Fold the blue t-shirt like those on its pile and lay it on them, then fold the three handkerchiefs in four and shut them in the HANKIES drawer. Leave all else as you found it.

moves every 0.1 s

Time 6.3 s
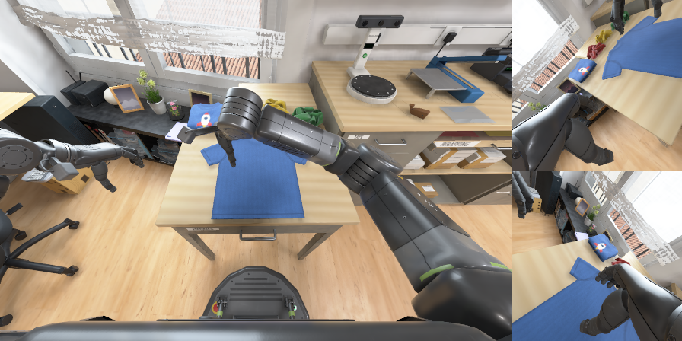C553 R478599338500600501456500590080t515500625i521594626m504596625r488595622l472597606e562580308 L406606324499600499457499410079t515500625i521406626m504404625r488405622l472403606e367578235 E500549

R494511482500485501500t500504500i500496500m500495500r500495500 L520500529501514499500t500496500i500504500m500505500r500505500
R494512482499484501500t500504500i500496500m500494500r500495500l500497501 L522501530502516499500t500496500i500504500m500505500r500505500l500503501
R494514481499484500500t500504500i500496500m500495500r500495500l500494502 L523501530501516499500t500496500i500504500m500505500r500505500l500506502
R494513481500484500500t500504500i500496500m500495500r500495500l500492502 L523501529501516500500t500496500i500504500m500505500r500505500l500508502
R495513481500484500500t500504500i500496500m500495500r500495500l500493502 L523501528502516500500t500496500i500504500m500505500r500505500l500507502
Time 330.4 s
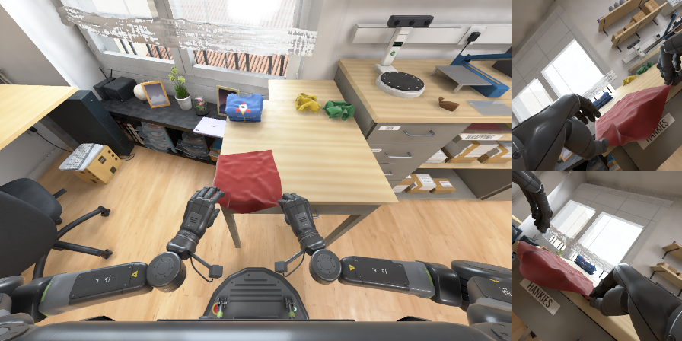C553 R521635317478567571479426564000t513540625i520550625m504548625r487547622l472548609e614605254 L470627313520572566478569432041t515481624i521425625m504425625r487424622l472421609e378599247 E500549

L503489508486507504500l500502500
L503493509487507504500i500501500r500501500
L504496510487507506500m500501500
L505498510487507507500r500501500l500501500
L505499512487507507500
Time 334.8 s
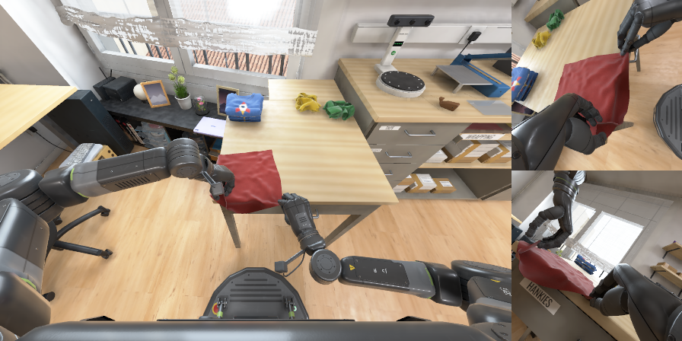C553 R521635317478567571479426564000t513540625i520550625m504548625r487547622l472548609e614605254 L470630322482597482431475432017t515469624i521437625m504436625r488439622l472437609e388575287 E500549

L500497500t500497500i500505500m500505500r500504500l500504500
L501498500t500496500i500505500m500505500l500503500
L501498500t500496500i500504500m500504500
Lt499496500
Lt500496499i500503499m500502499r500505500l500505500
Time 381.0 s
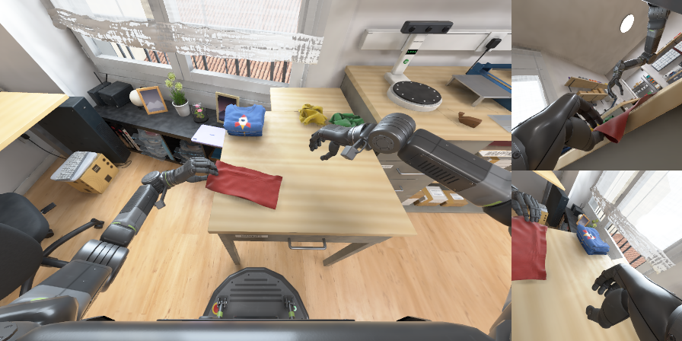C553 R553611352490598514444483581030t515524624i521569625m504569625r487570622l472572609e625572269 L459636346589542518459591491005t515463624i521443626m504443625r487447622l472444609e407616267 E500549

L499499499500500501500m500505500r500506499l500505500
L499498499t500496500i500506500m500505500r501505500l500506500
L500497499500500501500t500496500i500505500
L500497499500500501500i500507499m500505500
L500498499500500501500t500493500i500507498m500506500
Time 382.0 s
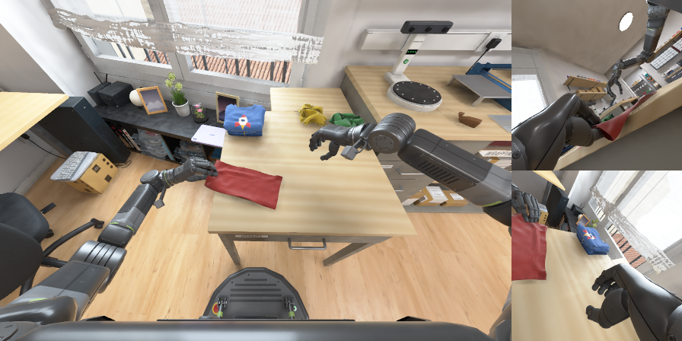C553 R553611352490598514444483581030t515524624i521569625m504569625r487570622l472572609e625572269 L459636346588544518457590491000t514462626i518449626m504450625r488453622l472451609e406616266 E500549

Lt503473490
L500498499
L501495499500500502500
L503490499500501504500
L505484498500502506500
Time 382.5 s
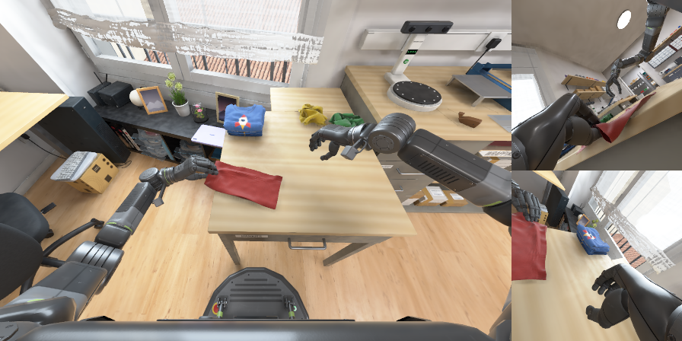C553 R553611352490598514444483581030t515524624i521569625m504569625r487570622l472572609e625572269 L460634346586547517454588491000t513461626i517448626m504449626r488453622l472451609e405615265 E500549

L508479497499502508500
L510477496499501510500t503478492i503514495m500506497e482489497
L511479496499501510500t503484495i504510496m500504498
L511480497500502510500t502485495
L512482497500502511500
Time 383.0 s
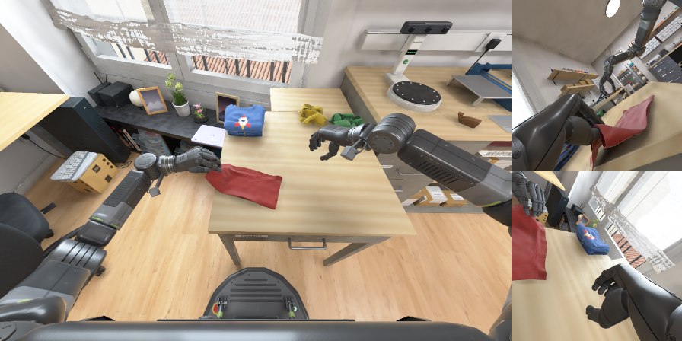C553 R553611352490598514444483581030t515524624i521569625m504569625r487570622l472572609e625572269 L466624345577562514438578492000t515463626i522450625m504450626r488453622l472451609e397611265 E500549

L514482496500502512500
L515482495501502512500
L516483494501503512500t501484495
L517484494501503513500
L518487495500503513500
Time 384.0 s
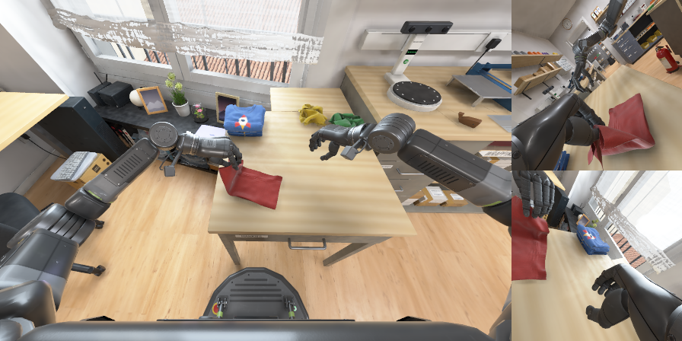C553 R553611352490598514444483581030t515524624i521569625m504569625r487570622l472572609e625572269 L483615340541591510409541502000t514463626i522451625m504450626r488453622l472451609e393596279 E500549

L521498494502504513500
L521498494502504513500t502484495
L520498494503504514500
L520498493503503514500
L522500492503503514500
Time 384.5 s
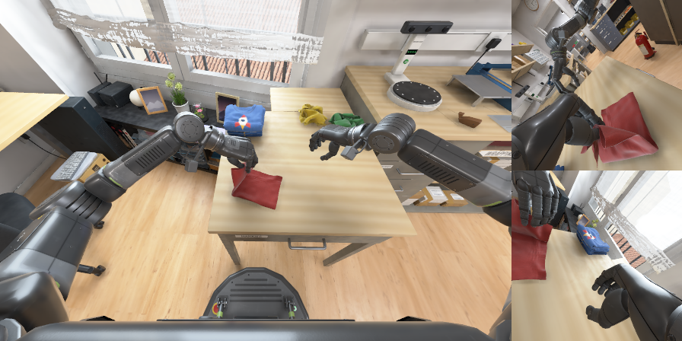C553 R553611352490598514444483581030t515524624i521569625m504569625r487570622l472572609e625572268 L493615337518598512402516509000t514463626i522451625m504450626r488453622l472451609e400590290 E500549

L522504492504503514500
L522508493505504514500
L522511493505504514500
L521513493504503514500
L519514493504502514500t502482494
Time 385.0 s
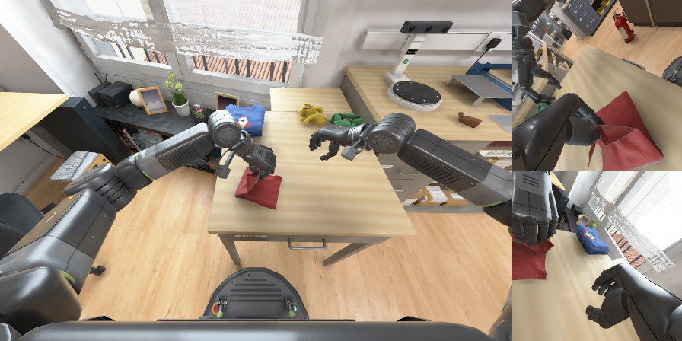C553 R553611352490598514444483581030t515524624i521569625m504569625r487570622l472572609e625572268 L504621334493598519402490516000t514463626i522451625m504450626r488453622l472451609e414586299 E500549

L516514494504502513500t502484495
L515515494504502511500
L511513496503502509500
L508511497503501507500
L504506498502500504500
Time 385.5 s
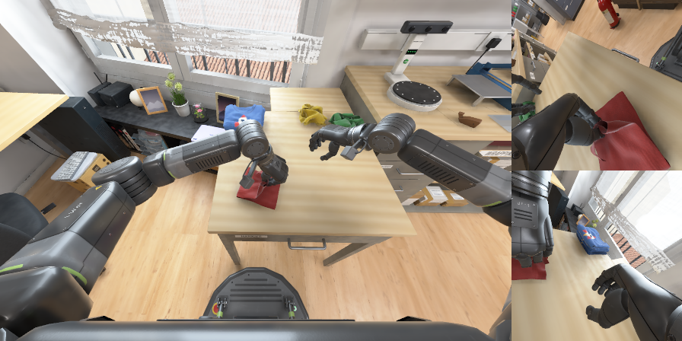C553 R553611352490598514444483581030t515524624i521569625m504569625r487570622l472572609e625572268 L510628332476594525406472517000t514463626i522451625m504450626r488453622l472451609e425585304 E500549

L501502498
hold
hold
hold
hold
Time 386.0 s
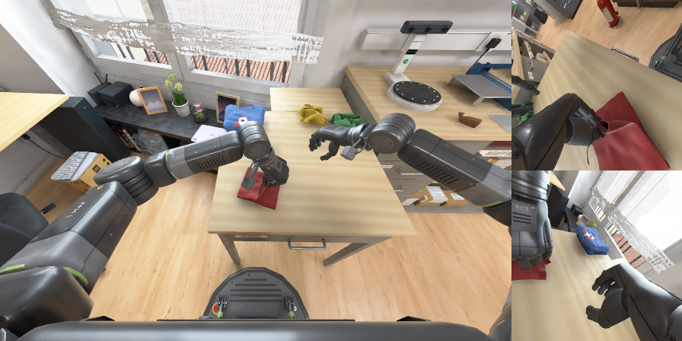C553 R553611352490598514444482581030t515524624i521569625m504569625r487570622l472572609e625572268 L510629332476594526406471517000t514463626i522451625m504450626r488453622l472451609e426585304 E500549

L499500499
hold
hold
hold
hold
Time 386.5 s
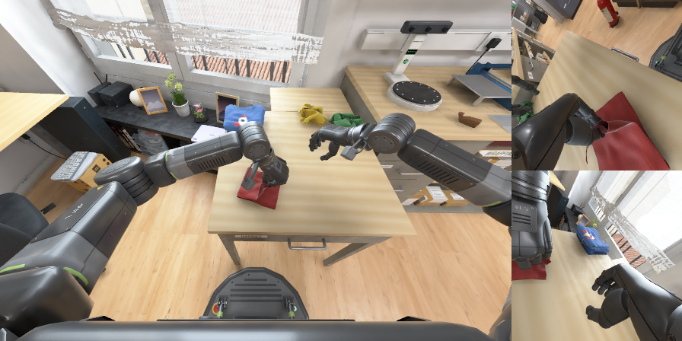C553 R553611352490598514444482581030t515524624i521569625m504569625r487570622l472572609e625572268 L510629332476594526406471517000t514463626i522451625m504450626r488453622l472451609e426585304 E500549

L500500499500500505500
L502501498500500509500
L506502498501501513500
L506503498501500516500
L507503497501500518500t502483494
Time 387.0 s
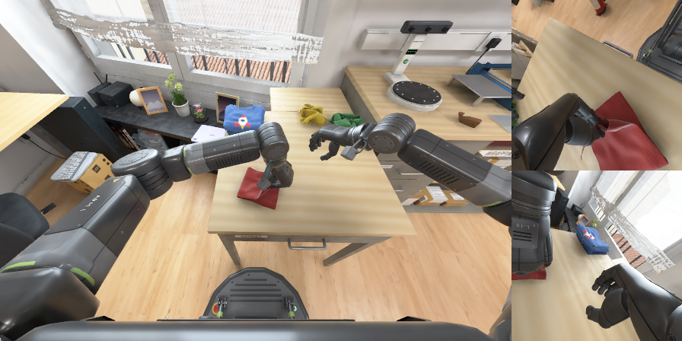C553 R553611352490598514444483581030t515524624i521569625m504569625r487570622l472572609e625572268 L511630332457586526414452517000t514463626i522451625m504450626r488453622l472451609e436582307 E500549

L506503497501500517500t502484495e535486506
L505502498501500514500
L503501498501500510500
L501500498501500506500
hold
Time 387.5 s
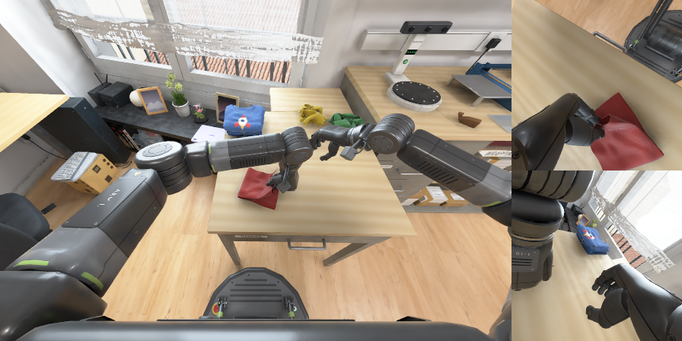C553 R552611352490598514444483581030t515524624i521569625m504569625r487570622l472572609e624572269 L513631331440576527425435516000t514463626i522451625m504450626r488453622l472451609e449577309 E500549

hold
hold
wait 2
R506496502501501500500 L501500499499500501500
R513493506502502501500 L502501499499499502500
R520490510503503502500 L504500499499498502500
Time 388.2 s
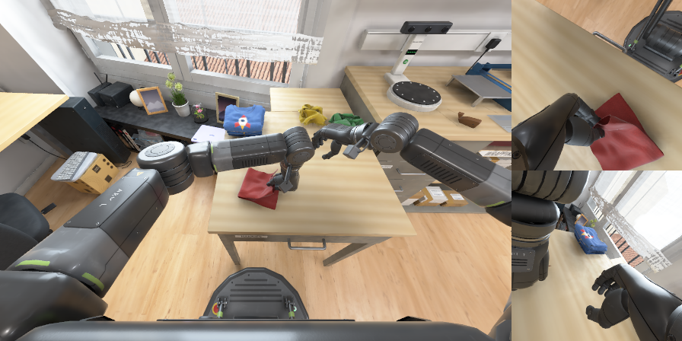C553 R555610353490598516445481582030t515524624i521569625m504569625r487570622l472572609e625572267 L513632331439575526426435517000t514463626i522451625m504450626r488453622l472451609e451577309 E500549

R523489511503503502500 L504499498499498502500
R525487513504503502500 L502498498499499502500t502488497i499503499m500501499r499498500l500497500
R524487513504503502500t500499500i500501500m500501500r500501500l500501500 L501497498t501492498i499500500m500500499r499496500l500496500
R523488512504504502500 L502496498499499500500t501501499i499490502m500493500r500490500l500490500
R523489512504504502500 L502496498t501496499i499497500m500499500r500496500l500496500e504493502
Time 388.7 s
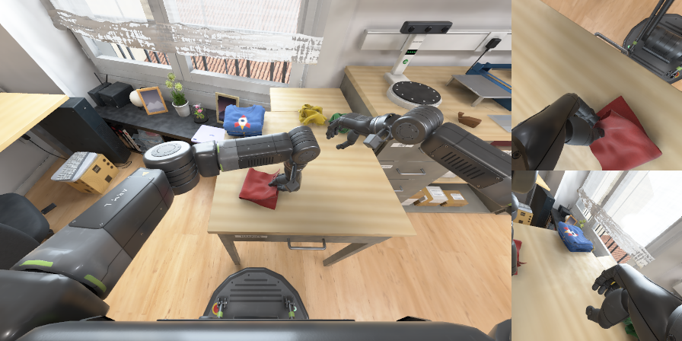C553 R568604360487596523451474583031t515524624i521570625m504570625r487570622l472572609e628569264 L515631330437574523428433516000t514462626i521449626m504448625r487449622l472447609e454577308 E500549

R521490511504504502500 L502496498499499499500t502502498i499489500m500493500r500493500l500493500
R518490510504504502500 L502496498499500498500t501499499i500493500m500499500r500499500l501499500
R516491510504504502500 L503497498499500497500t501505499i500490498m500494500r500494500l500494500
R513492509504503502500 L502497498499499497500t500502500i500499499m500499500r500498500l500498500
R511494508504504502500 L503497498499499497500t500507500i500496500m500494500r500493500l500493500
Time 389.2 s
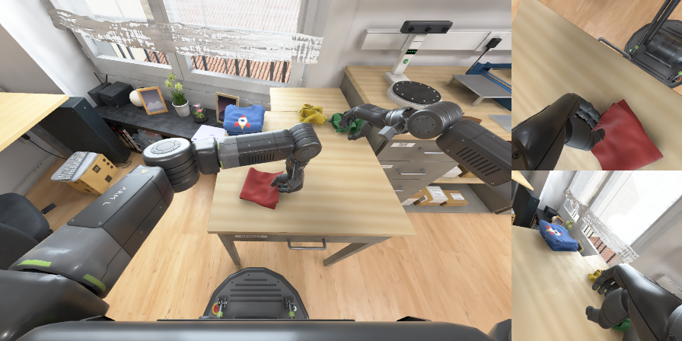C553 R578600367485594530458466584031t515524624i521570625m504570625r487570622l472573609e629568262 L517630330439576521425436517009t515464624i521439625m504441625r487441622l472440609e454575309 E500549

R508495507504504501500 L504497498498499496500t500504500i500499500m500497500r500497500l500496500e500495502
R505496507502503501500 L506496497498500495500t500509500i500493500m500492500r500492500l501492500
R503496507501502501500 L506495497499500494500t500503500i500498500m500498500r500498500l500498500
R502496507501502500500 L507495496499500493500t500507500i500494500m500493500r500493500l500494500
R502496507501502500500 L506494497498499492500t500508500i500493500m500492500r500492500l500492500e495497501
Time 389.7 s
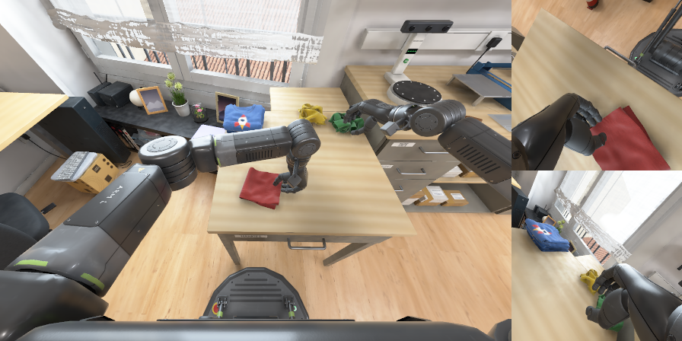C553 R581598371485593534463462585031t515524624i521570625m504570625r487570622l472573609e628569262 L520628328446582519419444518021t515471624i521435625m504435625r487435622l472433609e452574309 E500549

R502496506501502500500 L505492498497497490500i500493500
R501496506 L503488501496495488500
R501497506501502500500 L502485502495494487500
R501497506 L501482503495493487500
R501497505501502500500 L500481503495493488500
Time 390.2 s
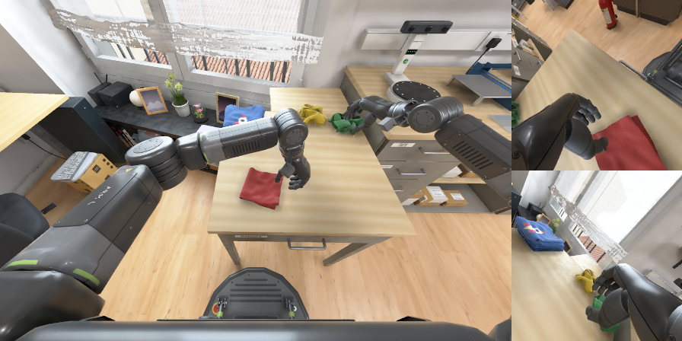C553 R582597375485592536466461586031t515524624i521570625m504570625r487570622l472573609e627569265 L524623329464593508408463514036t515479624i521428625m504427625r487427622l473425609e445575310 E500549

R501497505501502500500 L499481503496493487500
R501497505501502500500 L497481504498492486500
R501497504501502500500 L494482505500491486500
R500498504 L491482506500491486500
R500498504501501500500 L489482508501491486500
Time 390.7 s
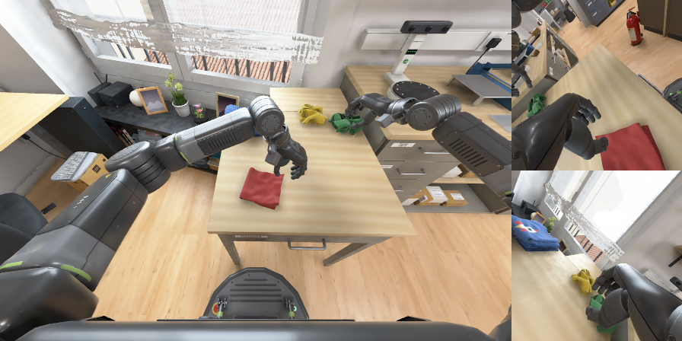C553 R584597378486592538469460586031t515524624i521570625m504570625r487570622l472573609e626570267 L523613331487599502401487500036t515479624i521428625m504427625r487427622l473425609e433578308 E500549

R500498503501502501500 L486482510501491486500
R501497503501502501500 L483482511501491486500
R500498502501502500500 L481482512501491485500
R499498501501502500500 L479482513501491485500
R498499500 L477482514501491486500e471505487
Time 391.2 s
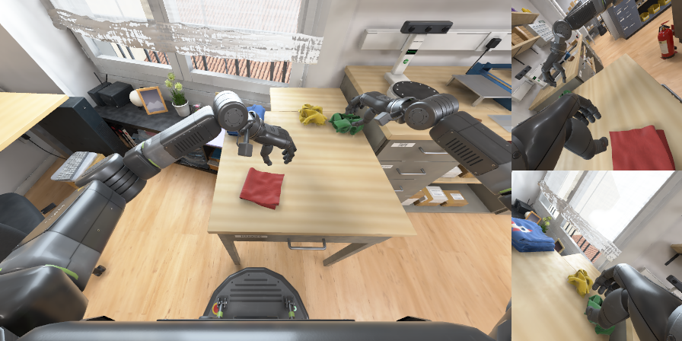C553 R584596380487591540472458586031t515524624i521570625m504570625r487570622l472573609e626571267 L515604338513599504402514484036t515479624i521428625m504427625r487427622l473425609e418583303 E500549

R499499500501501500500 L477483514501491487500
L484489509501494492500
hold
hold
hold
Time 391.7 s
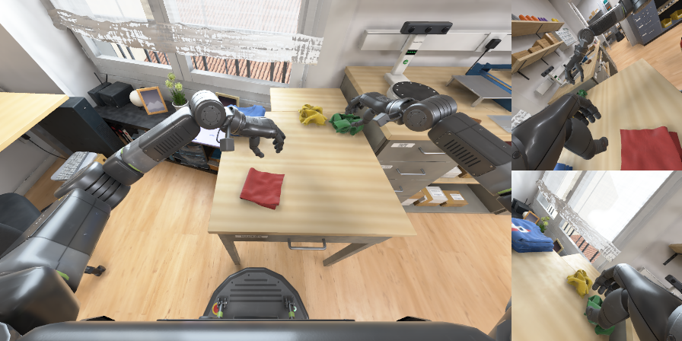C553 R584596380487590540473457586031t515524624i521570625m504570625r487570622l472573609e626571267 L510600342525597507406526476036t515479624i521428625m504427625r487427622l473425609e411584299 E500549

hold
hold
R498498499
R497497499
hold
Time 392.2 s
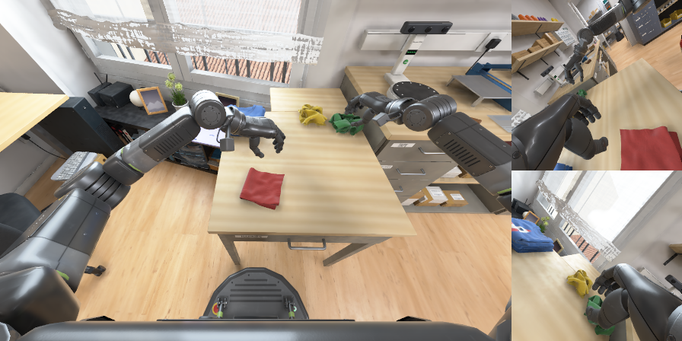C553 R584596380487590540473457586031t515524624i521570625m504570625r487570622l472573609e626571267 L510600342525597506406525476036t515479624i521428625m504427625r487427622l473425609e411584299 E500549

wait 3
R498499499 L498499499
R497499499 L497499499 B500498500
R496499499 L496499499 B500497500
R496499498 L496499499 B501496500
R495499498 L495499498 B501496500
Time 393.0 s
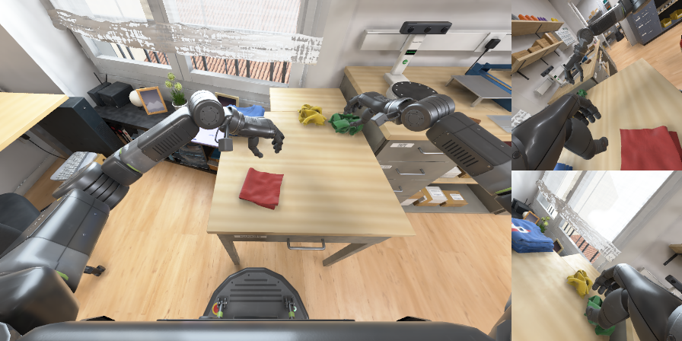C553 R583596380487590540473457586031t515524624i521570625m504570625r487570622l472573609e626571268 L509600342525597507406525476036t515479624i521428625m504427625r487427622l473425609e410584299 E500549

R493498498 L494499498 B501495500
R492498498 L493499498 B501494500
R492498498 L492499498 B501493500
R492499498 L491499498 B501492500
R490498498 L490499498 B501491500
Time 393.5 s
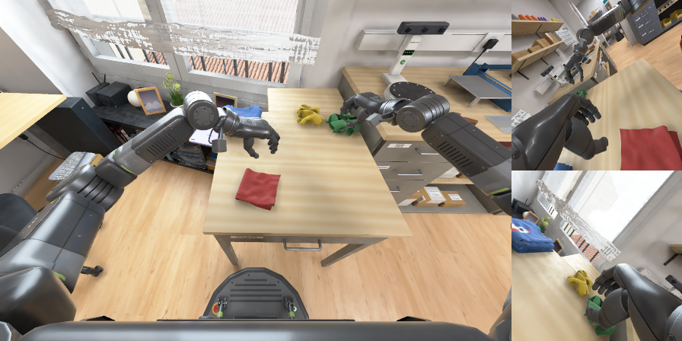C553 R579596380487591540473458586031t515524624i521570625m504570625r487570622l472573609e625572268 L505600342525597506406525476036t515479624i521428625m504427625r487427622l473425609e407585297 E500549

R489498498 L490498498 B501490500
R488499498 L488499498 B502489500
R488499497 L488499497 B502489500
R487499498 L487499497 B502488500
R486498498e498499505 L486499497 B501488500
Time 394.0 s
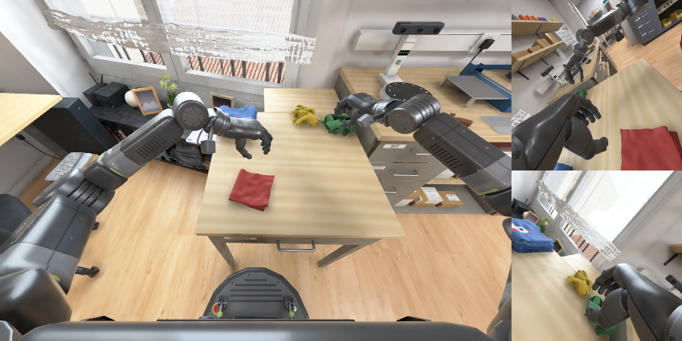C553 R573596379487591540473458586031t515524624i521570625m504570625r487570622l472573609e624573270 L499600341525597507406526476036t515479624i521428625m504427625r487427622l473425609e403585294 E500549

R486498497 L486499497 B502487500
R485498496 L485499497 B502486499
R484499497 L485498498 B502485499
R485499498 L485499497 B502485500
R484498497 L484499496 B502485500
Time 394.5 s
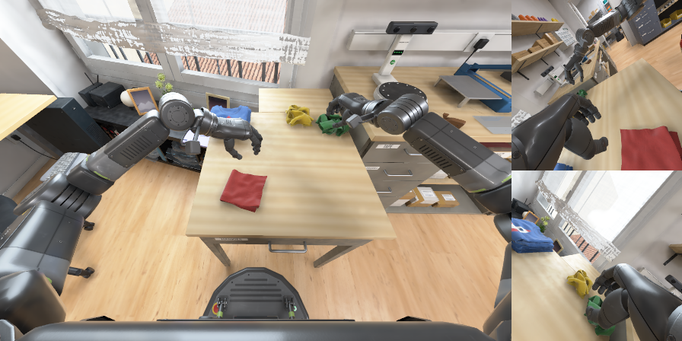C553 R566596378487590541473457586031t515524624i521570625m504570625r487570622l472573609e622574272 L492599340525597507406526476036t515479624i521428625m504427625r487427622l473425609e397584291 E500549

R483499496 L483500497 B502484500
R482499496 L483499497 B502484500
R483499497 L483499497 B503483500
R483499497 L483499496 B503483500
R482499497 L482499497 B502483500
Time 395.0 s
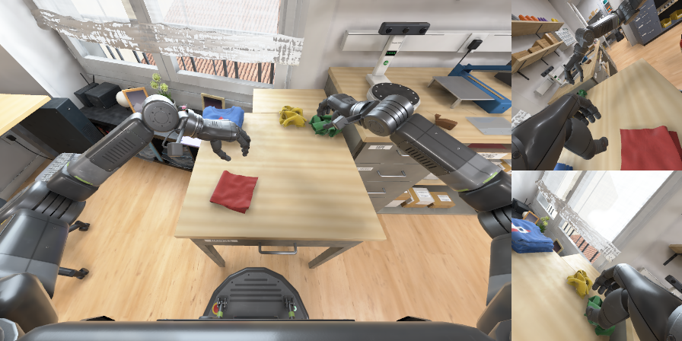C553 R557596377487591540473457586031t515524624i521570625m504570625r487570622l472573609e619576276 L483600338525597507406526476036t515479624i521428625m504427625r487427622l473425609e391584286 E500549

R482498497 L482499497 B502483500
R481497496 L482499496 B503482500
R482498497 L482499496 B503482500
R482500497 L482499497 B502483500
R482499497 L482499497 B502483499
